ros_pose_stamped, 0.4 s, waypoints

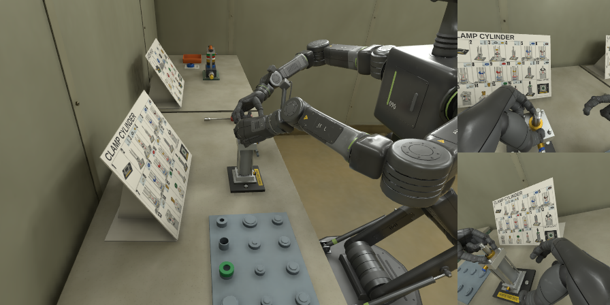R 509 -182 144, 0 85 -53, 100 0 0, 60, tips 15 10 125, 24 84 125, 7 85 125, -9 40 66, -21 39 59. L 544 -31 168, 2 -66 -75, -100 -1 -2, 17, tips 16 -25 124, 15 -69 126, 6 -45 63, -10 -43 56, -22 -42 51. Base. Camera 682 778 614, -9 -85 -53, -100 9 2
right_pose: {position: {x: 0.5089, y: -0.1816, z: 0.1445}, orientation: {x: -0.618, y: -0.617, z: -0.344, w: 0.345}}
right_gripper: {position: 0.0596}
right_thumb: {thumb_x: 0.0152, thumb_y: 0.0097, thumb_z: 0.1247}
right_index: {index_x: 0.0237, index_y: 0.0842, index_z: 0.1255}
right_middle: {middle_x: 0.0066, middle_y: 0.0846, middle_z: 0.1250}
right_ring: {ring_x: -0.0095, ring_y: 0.0403, ring_z: 0.0657}
right_little: {little_x: -0.0208, little_y: 0.0391, little_z: 0.0594}
left_pose: {position: {x: 0.5444, y: -0.0310, z: 0.1680}, orientation: {x: 0.662, y: -0.662, z: 0.254, w: 0.241}}
left_gripper: {position: 0.0170}
left_thumb: {thumb_x: 0.0156, thumb_y: -0.0252, thumb_z: 0.1239}
left_index: {index_x: 0.0148, index_y: -0.0692, index_z: 0.1257}
left_middle: {middle_x: 0.0063, middle_y: -0.0452, middle_z: 0.0630}
left_ring: {ring_x: -0.0102, ring_y: -0.0430, ring_z: 0.0556}
left_little: {little_x: -0.0222, little_y: -0.0420, little_z: 0.0508}
base: {forward: 0.0000, left: 0.0000, turn_left: 0.000}

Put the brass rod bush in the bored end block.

right_pose: {position: {x: 0.5090, y: -0.1814, z: 0.1444}, orientation: {x: -0.618, y: -0.617, z: -0.344, w: 0.345}}
right_gripper: {position: 0.0600}
right_thumb: {thumb_x: 0.0153, thumb_y: 0.0094, thumb_z: 0.1247}
right_index: {index_x: 0.0236, index_y: 0.0843, index_z: 0.1255}
right_middle: {middle_x: 0.0066, middle_y: 0.0847, middle_z: 0.1251}
right_ring: {ring_x: -0.0095, ring_y: 0.0403, ring_z: 0.0655}
right_little: {little_x: -0.0213, little_y: 0.0395, little_z: 0.0593}
left_pose: {position: {x: 0.5443, y: -0.0311, z: 0.1674}, orientation: {x: 0.662, y: -0.662, z: 0.255, w: 0.241}}
left_gripper: {position: 0.0292}
left_thumb: {thumb_x: 0.0146, thumb_y: -0.0147, thumb_z: 0.1239}
left_index: {index_x: 0.0148, index_y: -0.0742, index_z: 0.1257}
left_middle: {middle_x: 0.0063, middle_y: -0.0444, middle_z: 0.0730}
left_ring: {ring_x: -0.0101, ring_y: -0.0398, ring_z: 0.0650}
left_little: {little_x: -0.0212, little_y: -0.0399, little_z: 0.0567}
base: {forward: 0.0002, left: -0.0001, turn_left: 0.000}
